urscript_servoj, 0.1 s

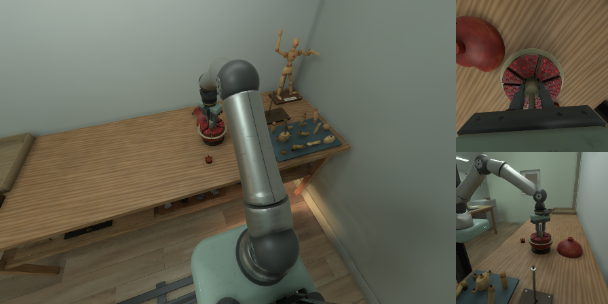R joints 3 47 4 78 -3 55 54, 660 -13 119, 0 0 -100, -80 -61 0, 28. Torso joints 483. Camera 3 125 737, 57 -20 -79, -33 -94 0
servoj([0.0593, 0.8142, 0.0618, 1.3668, -0.0551, 0.9578, 0.9342])
rq_move(190)
set_torso([0.483])

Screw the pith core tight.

servoj([-0.0101, 0.8155, -0.0535, 1.3636, 0.0454, 0.9597, 1.3296])
rq_move(255)
